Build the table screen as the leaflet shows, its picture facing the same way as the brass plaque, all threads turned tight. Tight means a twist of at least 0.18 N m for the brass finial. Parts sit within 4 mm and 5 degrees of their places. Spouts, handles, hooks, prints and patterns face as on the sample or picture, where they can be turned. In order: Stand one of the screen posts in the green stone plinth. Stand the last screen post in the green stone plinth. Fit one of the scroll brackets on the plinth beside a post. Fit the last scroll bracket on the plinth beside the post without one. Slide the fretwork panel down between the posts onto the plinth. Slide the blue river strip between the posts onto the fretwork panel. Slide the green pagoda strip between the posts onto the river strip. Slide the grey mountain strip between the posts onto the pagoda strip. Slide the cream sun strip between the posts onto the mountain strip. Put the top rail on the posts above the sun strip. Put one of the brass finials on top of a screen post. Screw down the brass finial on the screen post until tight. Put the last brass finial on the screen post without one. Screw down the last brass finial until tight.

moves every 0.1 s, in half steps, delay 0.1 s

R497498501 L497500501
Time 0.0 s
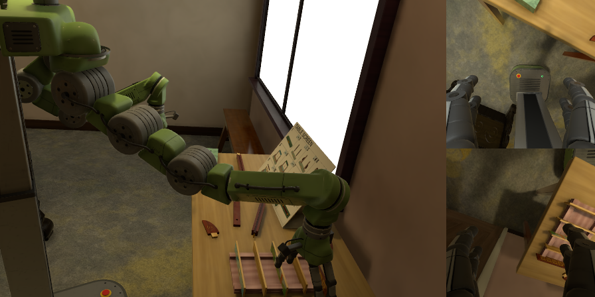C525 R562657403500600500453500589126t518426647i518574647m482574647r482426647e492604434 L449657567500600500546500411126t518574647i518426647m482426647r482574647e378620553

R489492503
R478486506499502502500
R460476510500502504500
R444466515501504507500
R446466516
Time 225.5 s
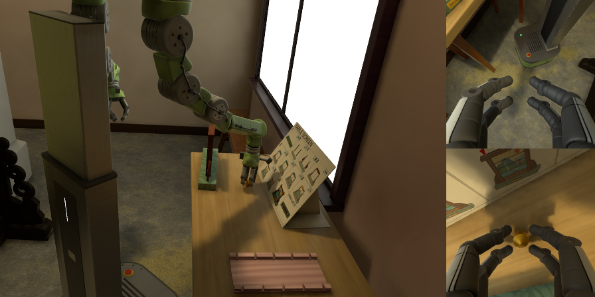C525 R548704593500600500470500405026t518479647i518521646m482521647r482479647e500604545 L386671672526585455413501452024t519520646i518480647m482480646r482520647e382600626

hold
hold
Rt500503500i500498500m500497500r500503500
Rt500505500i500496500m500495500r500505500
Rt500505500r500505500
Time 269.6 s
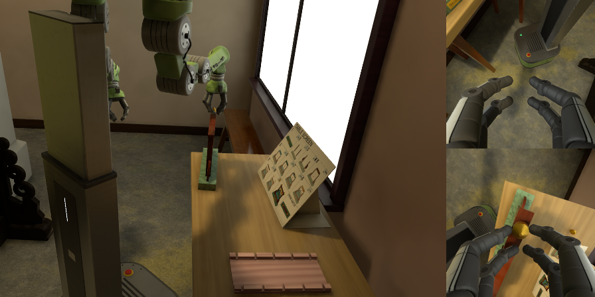C525 R505642646501600500592499538025t518480647i518520647m482510647r482490647e483578572 L386671672526585455413501452024t519520646i518480647m482480646r482520647e382599626

Rt500504499i500494498m500494497r500506497
Rt500515495i500479492m500481489r500519490
Rt500524489i500467483m500469478r500531479
Rt500526487i500464480m500466476r500534476
Rt500526487i500464480
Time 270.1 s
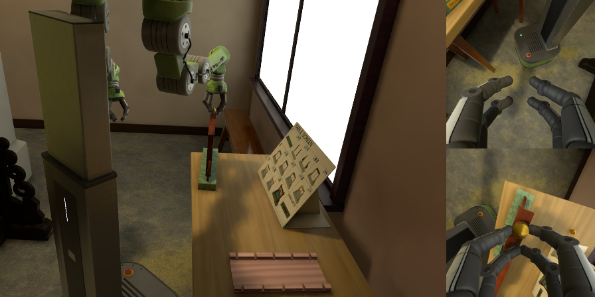C525 R505642646501600500592499539019t518483646i518518646m482504645r482495645e483578572 L386671672526585455413501452024t519520646i518480647m482480646r482520647e382599626

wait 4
R500496496
hold
hold
R497496496500510500500
R496498495500524500500
R493500496500538500500
R493500496502550501500
R491498495500554500500
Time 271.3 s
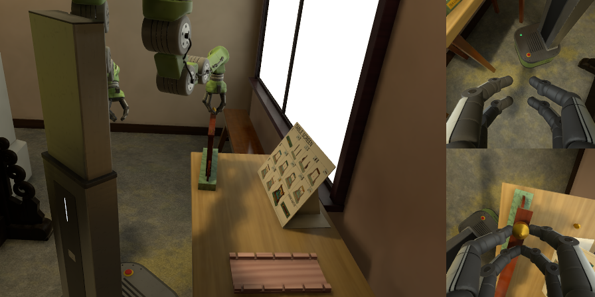C525 R504642646501600500597499524019t518483646i518518646m482504645r482495645e483578572 L386671672526585455413501452024t519520646i518480647m482480646r482520647e382599626

R491498495500554500500
R492498498500554500500
R492498498500556500500
R491498500500556500500
R491498500500554500500
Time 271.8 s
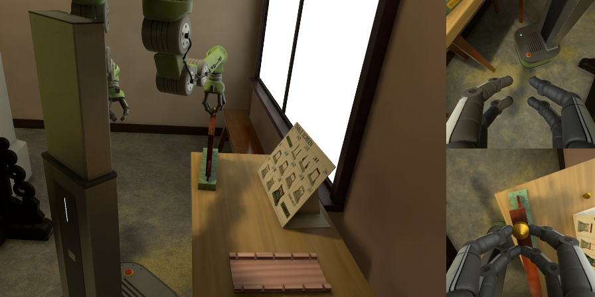C525 R502642646500600499597499474019t518483646i518518646m482504645r482495645e482581572 L386671672526585455413501452024t519520646i518480647m482480646r482520647e382599626

R493498501500554500500
R493498501500554500500
R495498502501556498500
R495500502501556498500
R494498503502554501500
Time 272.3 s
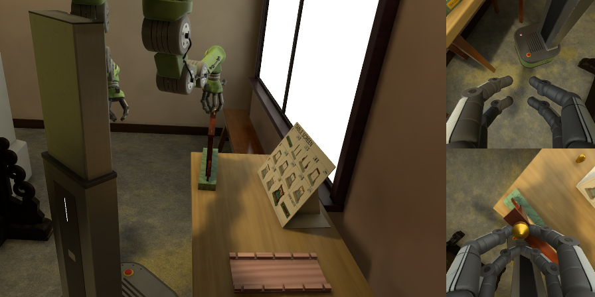C525 R500642647500600499572499431019t518483646i518518646m482504645r482495645e481582573 L386671672526585455413501452024t519520646i518480647m482480646r482520647e382599626

R494498503502554501500
R495498504500554500500
R497498505500554500500
R498498504500556500500
R500498504500556500500
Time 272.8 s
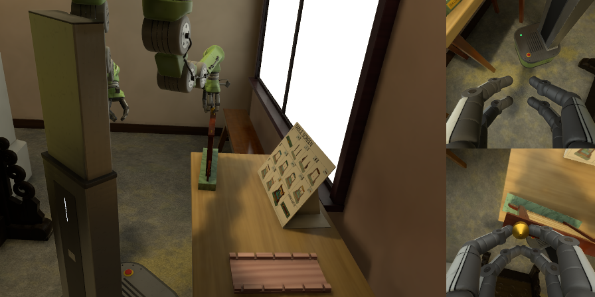C525 R499643649500600499531499405019t518483646i518518646m482504645r482495645e481583575 L386671672526585455413501452024t519520646i518480647m482480646r482520647e382599626

R500498504500554500500
R500498504500554500500
R502498505500554500500
R502498505500554500500
R503498504500544500500
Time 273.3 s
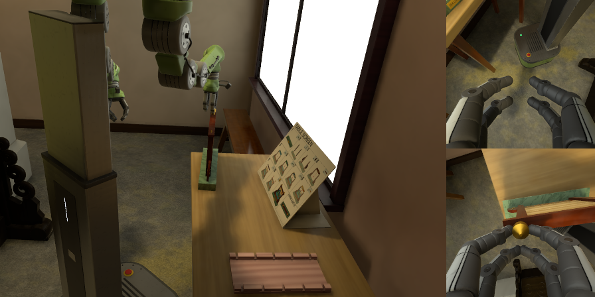C525 R499643652500600499482499402019t518483646i518518646m482504645r482495645e481583577 L385671672526585455413501452024t519520646i518480647m482480646r482520647e382599626

R502498501500532500500
R501498498503516499500
R500498496503506499500
hold
hold
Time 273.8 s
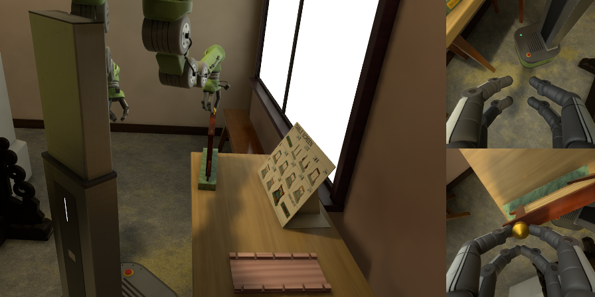C525 R499643653500600500458500409019t518483646i518518646m482504645r482495645e481583577 L386671672526585455413501452024t519520646i518480647m482480646r482520647e382599626

R501498498500508500500
R502500501500520500500
R504500502500534500500
R504498502500542500500
R504500500500548500500
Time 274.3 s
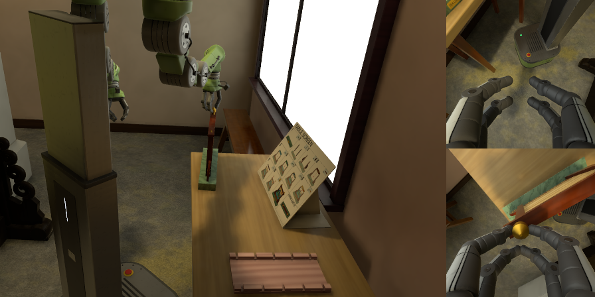C525 R500643653500600499446499416019t518483646i518518646m482504645r482495645e482583578 L385671672526585455413501452024t519520646i518480647m482480646r482520647e382599626

R506498501500548500500
R506498501500548500500
R506500501500546500500
R504498500500538500500
R504498497500528500500
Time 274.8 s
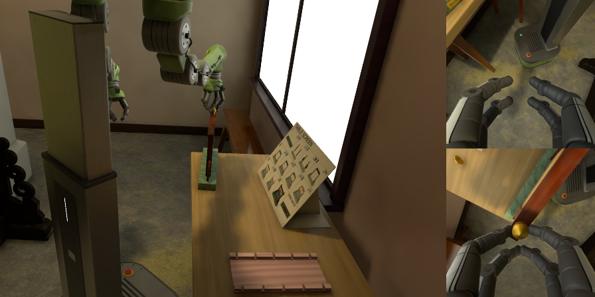C525 R501643655499600499416499446019t518483646i518518646m482504645r482495645e483582580 L386671672526585455413501452024t519520646i518480647m482480646r482520647e382599626

hold
R499498497502506501500
R499498497
hold
hold
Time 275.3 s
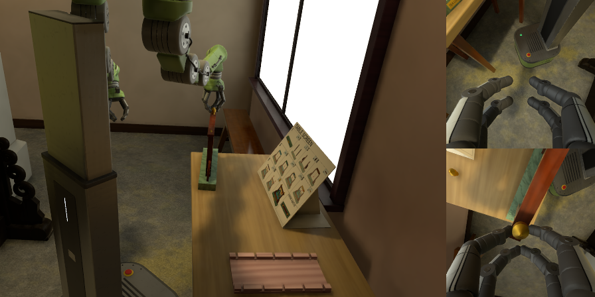C525 R502643655499600500409499458019t518483646i518518646m482504645r482495645e483582580 L386671672526585455413501452024t519520646i518480647m482480646r482520647e382599626

R499500497500506500500
R501500498500512500500
R502498496500520500500
R504498497500526500500
R504500497500530500500
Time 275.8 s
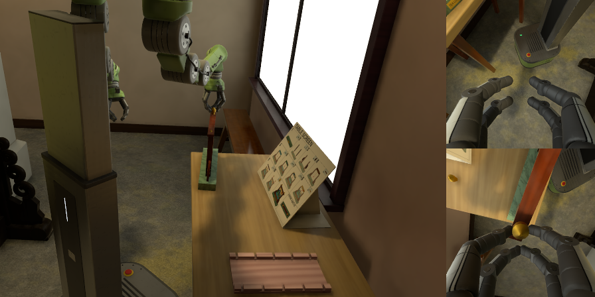C525 R502643655499600500406499467019t518483646i518518646m482504645r482495645e483582580 L385671672526585455413501452024t519520646i518480647m482480646r482520647e382599626

R505500496500528500500
R505498496500524500500
R502498496500518500500
hold
hold
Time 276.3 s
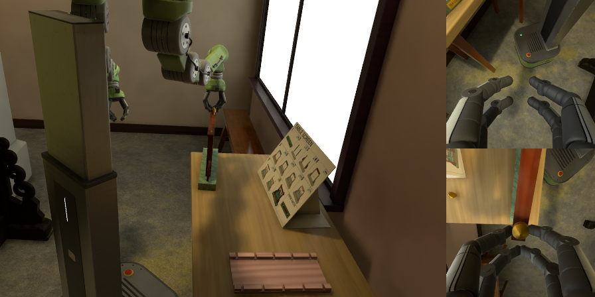C525 R503643655499600499401499487019t518483646i518518646m482504645r482495645e484582580 L386671672526585455413501452024t519520646i518480647m482480646r482520647e382599626

R502500496502508501500
R502500496500514500500
R502500496500522500500
R502500496500526500500i499464480
R505500496500530500500i499464481
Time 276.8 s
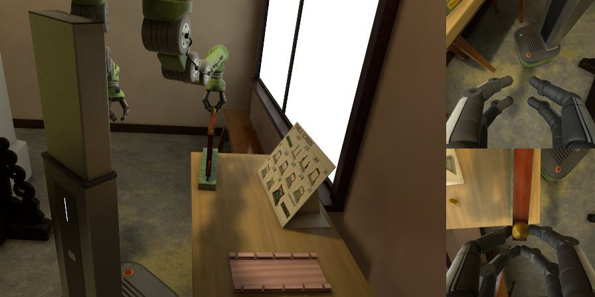C525 R503643655499600500400499498019t517483646i518518646m482504645r482495645e484582580 L385671672526585455413501452024t519520646i518480647m482480646r482520647e382599626

R505500496500530500500i499464481
R505500496502524501500i499464481
R503500495502518501500i498464481
Ri498464480
Ri498464480
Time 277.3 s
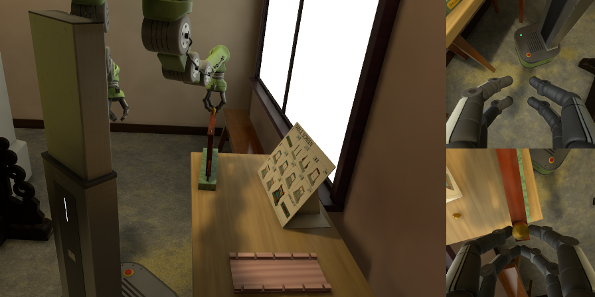C525 R504643655499600500402499518019t517483646i518518646m482504645r482495645e485582580 L385671672526585455413501452024t519520646i518480647m482480646r482520647e382599626

Rt502525487i498464481
Ri498464481
R499500497501504498500i498464480
R500500496501508498500i498464480
R500500496500512500500i498464481
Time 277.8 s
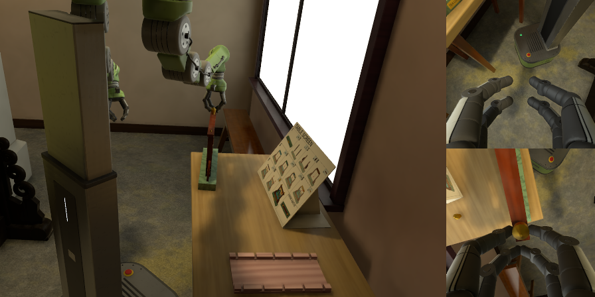C525 R504643655499600500402499519019t518483646i518518646m482504645r482495645e484583580 L385671672526585455413501452024t519520646i518480647m482480646r482520647e382599626

R503500495500518500500i498464481
R503500495500522500500i498464480
R503500495500520500500i498464481
R502500496500516500500i497464481
Ri497464481
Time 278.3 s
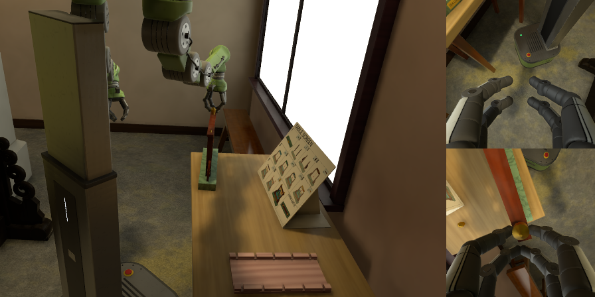C525 R505643655499600500405499532019t518483646i518518646m482504645r482495645e485583580 L385671672526585455413501452024t519520646i518480647m482480646r482520647e382599626

Ri497464481
Ri497464481
Ri497464481
R500500496500504500500i497464481
R500500496500512500500i497464481
R502500496500520500500i497464481
R503500495501532498500i497464481
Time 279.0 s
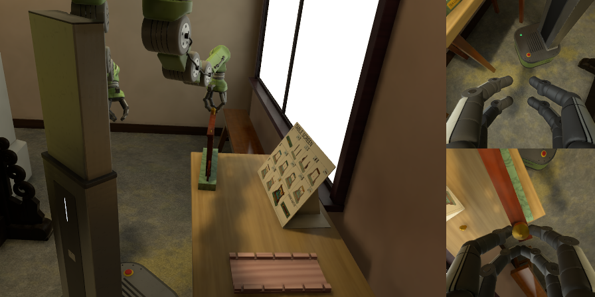C525 R505643655499600500408499538019t518483646i518518646m482504645r482495645e485583580 L385671672526585455413501452024t519520646i518480647m482480646r482520647e382599626

R504500493501540498500i497464480
R504500493502544501500i497464480
R505500491502544501500i497464480
R505500491500546500500i497464480
R504500493500544500500i497464480
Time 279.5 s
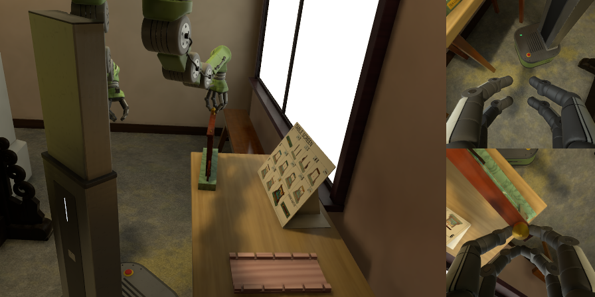C525 R506643654499600501425499567019t517483646i518518646m482504645r482495645e485584579 L385671672526585455413501452024t519520646i518480647m482480646r482520647e382599626

R504500493500538500500i496464480
R501500494500528500500i496464481
R500500496500518500500i496464481
Ri496464481
Ri496464481
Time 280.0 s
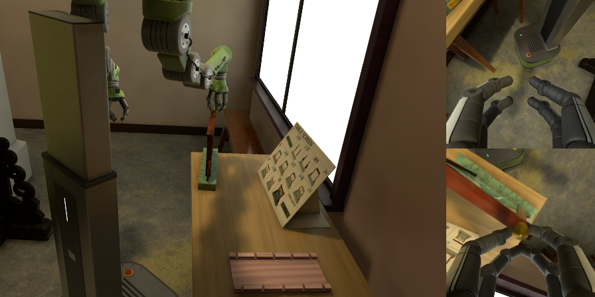C525 R507643653499600500442499582019t516483646i518518645m482504645r482495645e485585579 L385671672526585455413501452024t519520646i518480647m482480646r482520647e382599626

Ri496464481
Ri495464481
R499500497501500498500i495464481
R499500497501494498500i495464481
R498500499500488500500i495464481
R498500499500486500500i495464481
R498500499502486501500i494464481
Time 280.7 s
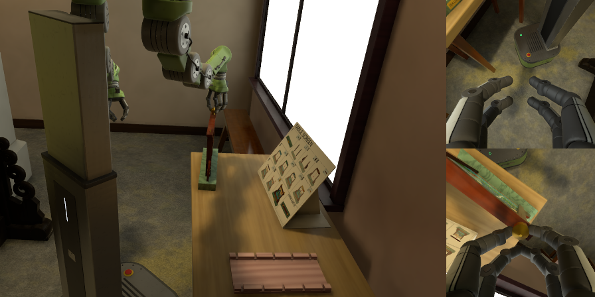C525 R507643653499600500436500577019t517483646i518518645m482504645r482495645e485585579 L385671672526585455413501452024t519520646i518480647m482480646r482520647e382599626

R498500499502490501500i494464481
R499500497500496500500i494464481
Ri494464480
Ri494464480
Ri494464480
Rt501520491i497472487m500474484r500526484
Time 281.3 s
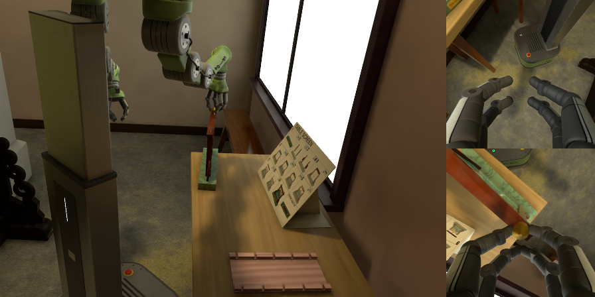C525 R507643654499600500431499573019t517483646i518518646m482504645r482495645e485584579 L385671672526585455413501452024t519520646i518480647m482480646r482520647e382599626

Rt501507498i498490497m500490496r500510496
Rt500499500i500500501m500501500r500499500
Rt500499500i500501500r500499500
Rt500499499i500501499m500501499r500499499
Rt500498499i500502499m500502499r500499499
Rt500494500i500506500m500507500r500493500
Rt501492501i500507501m500514501r500486501
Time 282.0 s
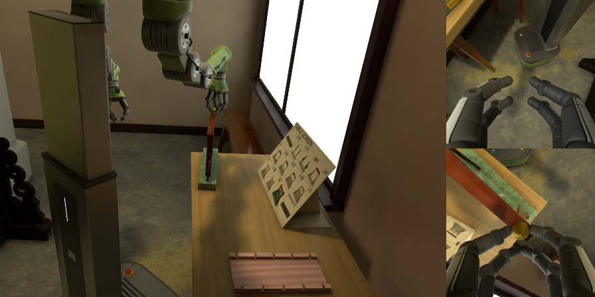C525 R507643654499600500432500573025t517480645i518520646m482507645r482492645e485584579 L385671672526585455413501452024t519520646i518480647m482480646r482520647e382599626

Rt501495501i500505501m500514501r500486501
Rt501500501i500501501
R500496496t500501500m500507500r500494500
R500488496t500502500
R500478496i500499500
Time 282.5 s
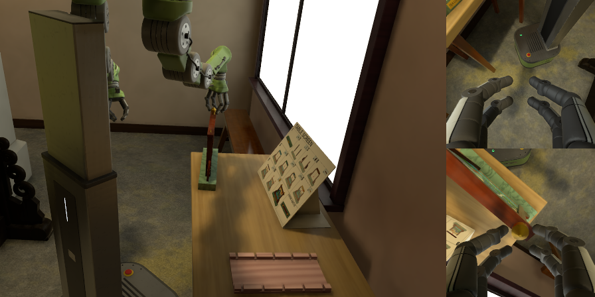C525 R507643654499600500432499573036t518474647i518526647m482522646r482477646e485585579 L385671672526585455413501452024t519520646i518480647m482480646r482520647e382599626

R499464497
R499456497
R500458496
R500472496
R500486496
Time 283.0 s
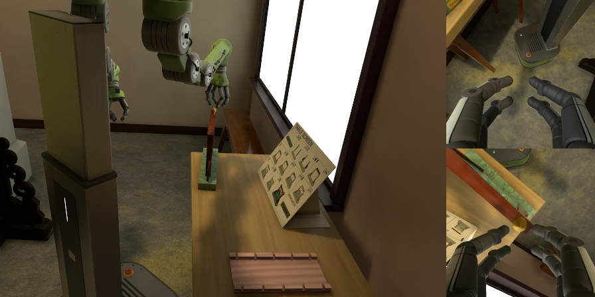C525 R507635654499600500432499573034t518476646i518525647m482525646r482475646e485582579 L385671672526585455413501452024t519520646i518480647m482480646r482520647e382599626

hold
hold
R500498496
R500494496
R500484496
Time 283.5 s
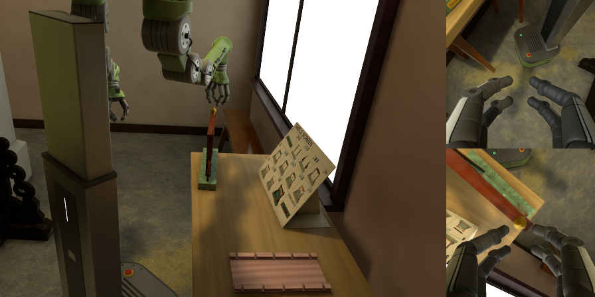C525 R507633654499600500432499573034t518476646i518525647m482525646r482475646e486582580 L386671672526585455413501452024t519520646i518480647m482480646r482520647e382599626

R500470496
R500464496
R500464496
R500478496
hold
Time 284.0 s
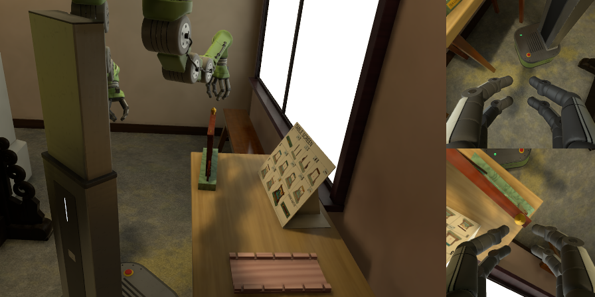C525 R507626654499600500432499573034t518476646i518525647m482525646r482475646e486579580 L385671672526585455413501452024t519520646i518480647m482480646r482520647e382599626

hold
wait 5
B500501499
B500503496
B500507492
B501511488
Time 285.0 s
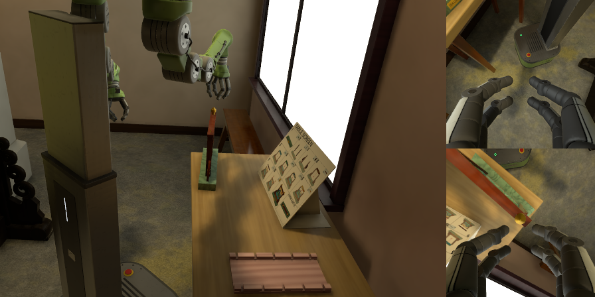C525 R507625653499600500432499573034t518476646i518525647m482525646r482475646e486579581 L386671672525585455412501452024t519520646i518480647m482480646r482520647e382599626

B501515484
B501518480
B501522476
R498498495 B502525472
B502529468
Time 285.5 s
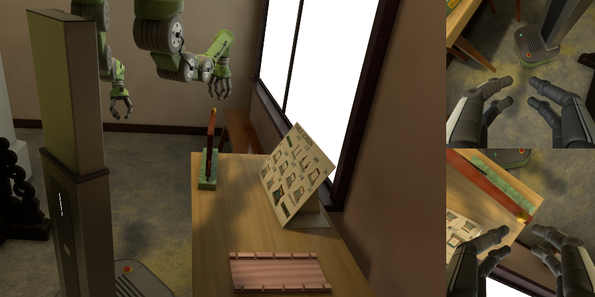C525 R509626653499600500437499578034t518476646i518525647m482525646r482475646e483579582 L389671680523585453409501458024t519520646i518480647m482480646r482520647e383599634

B503532464
B503535460
B504538457
B504541454
B504544451
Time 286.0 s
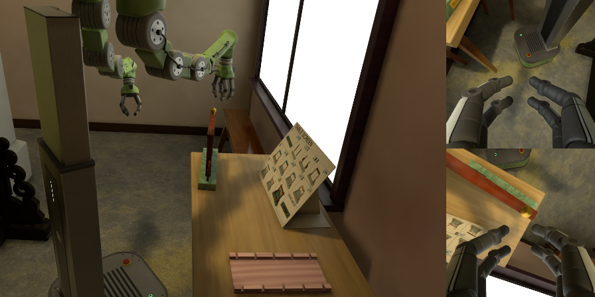C525 R513625652499600500448499585034t518476646i518525647m482525646r482475646e478579585 L398671694516585451405501470024t519520646i518480647m482480646r482520647e386599650

B504546447
B505548445
B505551442
B505553440
B506555438
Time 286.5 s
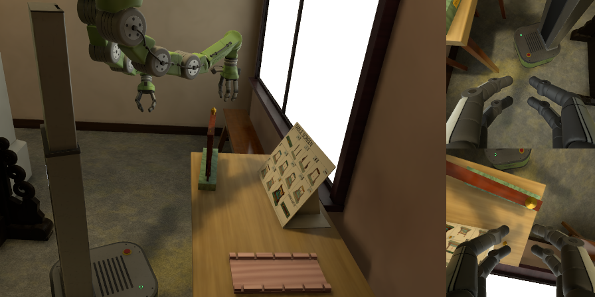C525 R519625649499600500465499594034t518476646i518525647m482525646r482475646e471579590 L414671713506585448401501489024t519520646i518480647m482480646r482520647e394599672

B506557436
B506558435
B507559433
B507561432
B507562430
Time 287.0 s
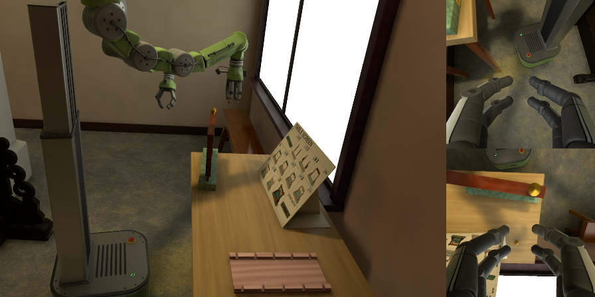C525 R525625645500600501488499599034t518476646i518525647m482525646r482475646e465579599 L438671732494585448401501513024t519520646i518480647m482480646r482520647e409599697

L499498497 B507562430
B507562430
B507562430
B507563429
B507562429
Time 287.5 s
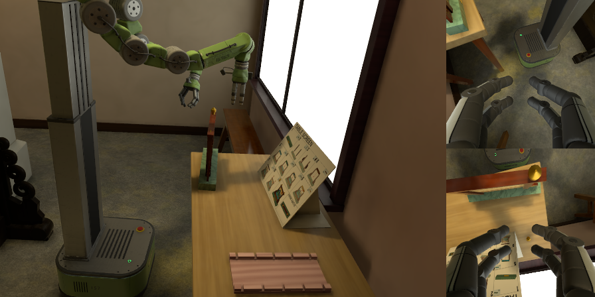C525 R530625639500600501514499599034t518476646i518525647m482525646r482475646e461579609 L468671745481585452407501538024t519520646i518480647m482480646r482520647e431599718

B507562430
B507561431
B507560432
B507559433
B506557435
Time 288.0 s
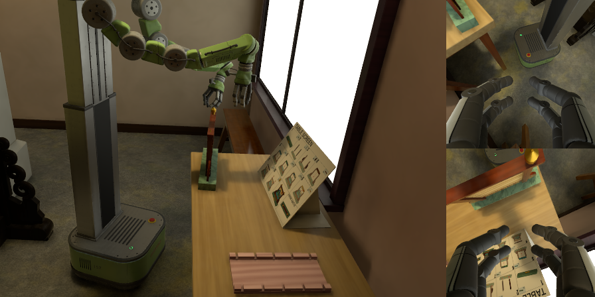C525 R534625632500600501539499592034t518476646i518525647m482525646r482475646e459579620 L501671750469585458420501560024t519520646i518480647m482480646r482520647e458599733

B506556437
B505554439
R496498498 B505552441
B505550444
B505548446
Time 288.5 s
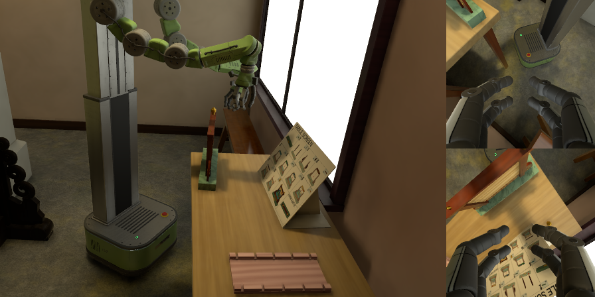C525 R536626624500600501559499581034t518476646i518525647m482525646r482475646e460579631 L530671747460585466436501577024t519520646i518480647m482480646r482520647e484599741

B504545449
B504542452
B504540455
B503537458
B503534462
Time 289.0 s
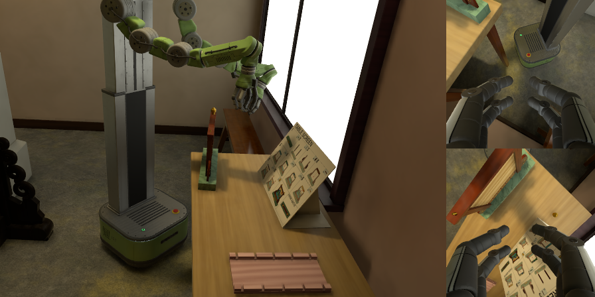C525 R536626618500600501572499569034t518476646i518525647m482525646r482475646e463579638 L553671740455585474451501587024t519520646i518480647m482480646r482520647e507599742

B502530466
B502527470
B502524473
B502520477
B501516481
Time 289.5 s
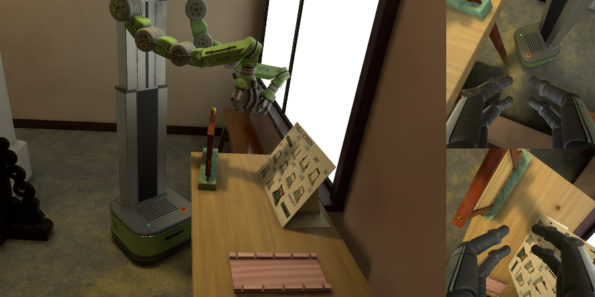C525 R535626614500600501580499560034t518476646i518525647m482525646r482475646e465579643 L567671733452585480462501592024t519520646i518480647m482480646r482520647e521599741

B500513486
B500510490
B500506494
hold
hold
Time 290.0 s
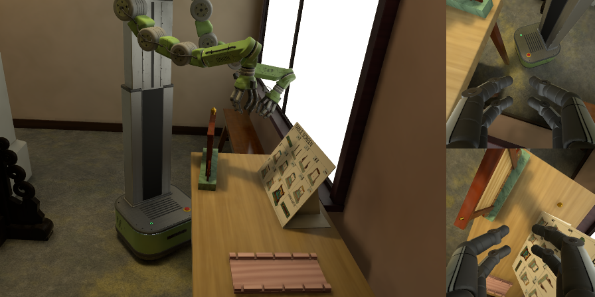C525 R535626613500600501583499555034t518476646i518525647m482525646r482475646e466579645 L573671730451585482466501594024t519520646i518480647m482480646r482520647e527599740

hold
hold
hold
hold
R496500503 L497500501
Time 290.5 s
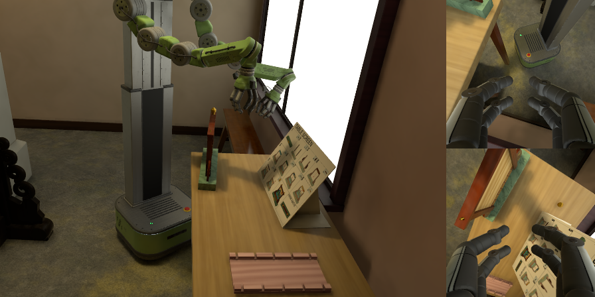C525 R535626613500600501583499555034t518476646i518525647m482525646r482475646e466579645 L572671729451585482466501594024t519520646i518480647m482480646r482520647e527599740

R496510500e503508499 L497508501e503510499
R496526500e503524499 L496524500e503526499
R496540500e503538499 L496540500e503540499
R496550500e503546499 L496552500e505548498
R496552500e501548498 L498552499e505548498
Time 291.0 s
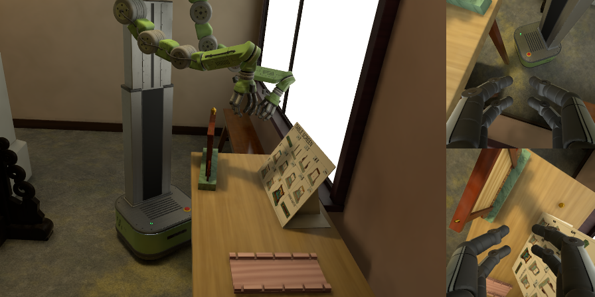C525 R535631613500600501583499555034t518476646i518525647m482525646r482475646e466584645 L572676730451585482466501594024t519520646i518480647m482480646r482520647e527604740

R497550501e503546499 L497548501e504548500
R497544501e503544499 L497544501e503546499
R495544502e503544499 L497544501e503546499
R495536502e503540499 L496536500e503544499
R496524500e504532497 L497524501e500536500
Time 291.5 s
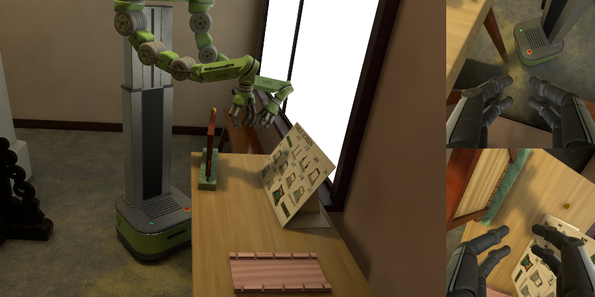C525 R535644613500600501583499556034t518476646i518525647m482525646r482475646e466597645 L572690729451585482466501594024t519520646i518480647m482480646r482520647e528617740

R497508501 L497508501
hold
hold
hold
hold
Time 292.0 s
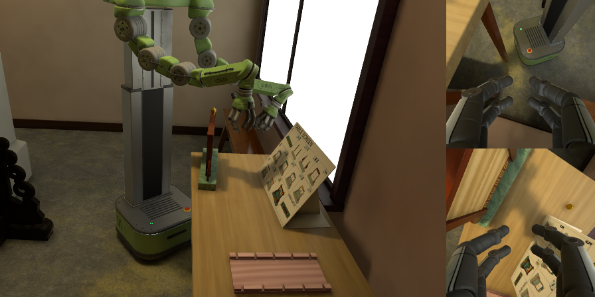C525 R535648613500600501583499555034t518476646i518525647m482525646r482475646e466601645 L572693730451585482466501594024t519520646i518480647m482480646r482520647e527622740

L498496483501504498500t500501500i500499500m500499500r500501500
L498494462502512496500
L498492433502524492500r500501500
L497488409503534486500m500499500
L498484396502544483500
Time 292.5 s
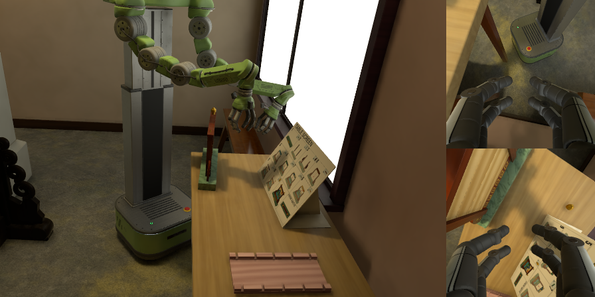C525 R535648613500600501583500555034t518476646i518525647m482525646r482475646e466601645 L573692720453588489478500598025t519521646i518479647m482480646r482521647e527622736

R496498500 L497482393502550480500
L498480394498554478500
L497480398495554479500
L499478402494554478500
L500476404493556480500
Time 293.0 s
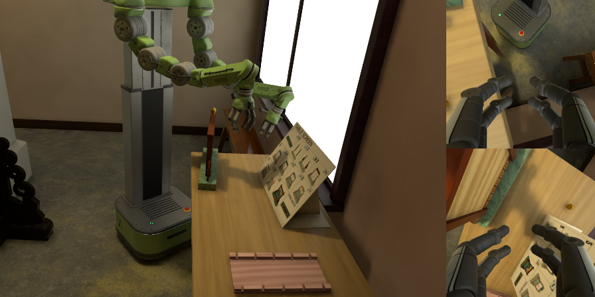C525 R535648613500600501583499555034t518476646i518525647m482525646r482475646e466601645 L573688693469595508525500597025t519521646i518479647m482479646r482521647e523621721

L499478406490556481500
L500482404487554482500
L501488402487554482500
L501494398485554482500
L499504397484552487500
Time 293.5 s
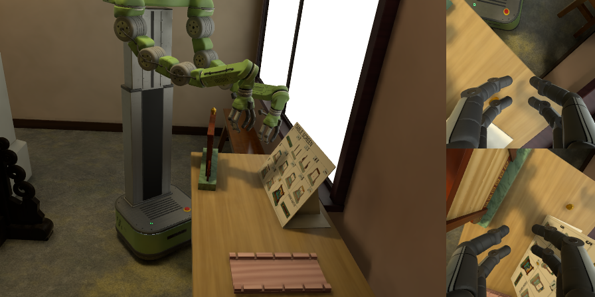C525 R535648613500600501583499555034t518476646i518525647m482525646r482475646e466601645 L575684667490599509569500573025t519521646i518479647m482479646r482521647e519620709

L500508400485546490500
L500512420487534491500
L498516444489522494500
L497522473495510497500
L499524493
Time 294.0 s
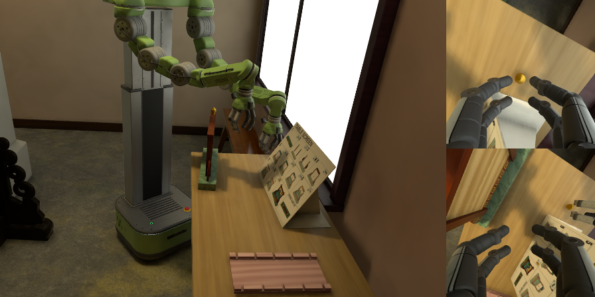C525 R535648613500600501583499555034t518476646i518525647m482525646r482475646e466601645 L576687645499600501588500547025t519521646i518479647m482479646r482521647e520617699

L498518504498500499500
hold
hold
hold
hold
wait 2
